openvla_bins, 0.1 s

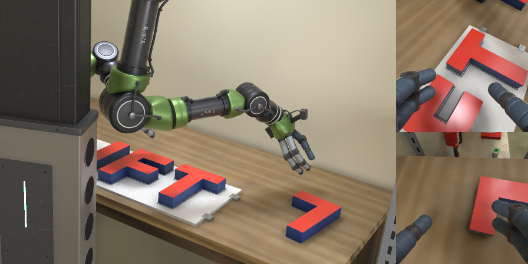R 292 78 1677, 57 82 4, -39 32 -86, 71, tips 0 -45 146, 12 43 147, -12 44 147. L -125 -13 1710, 64 74 22, -10 36 -93, 62, tips 0 40 146, 12 -39 147, -12 -39 147. Base. Camera 796, 7 -92 -38

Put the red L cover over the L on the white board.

129 139 125 128 137 132 144 128 128 128 128 128 128 128 128 128 116 115 137 129 114 123 127 128 128 128 128 128 128 128 128 128 128 128 128
